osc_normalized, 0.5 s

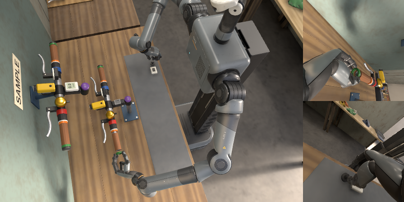R 247 -313 920, 0 0 -100, -99 12 0, 27, tips 17 25 123, 26 69 124, 6 68 124, -13 40 67. L 585 289 1020, 2 -100 0, -87 -2 50, 27, tips 16 -22 124, 25 -66 125, 6 -66 125, -14 -43 56. Base. Camera 521 539 2210, -13 -39 -91, -97 25 3

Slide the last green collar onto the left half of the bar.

[0.000, 0.000, 0.000, 0.000, 0.000, 0.000, 0.44, 0.000, 0.000, 0.000, 0.000, 0.000, 0.000, 0.000, 0.000, 0.000, 0.000, 0.000, 0.000, 0.001, -0.053, 0.004, 0.013, 0.004, 0.037, 0.73, 0.000, 0.000, 0.000, 0.000, 0.000, 0.000, 0.000, 0.000, 0.000, 0.000, 0.000, 0.000, 0.000, 0.000, 0.000]
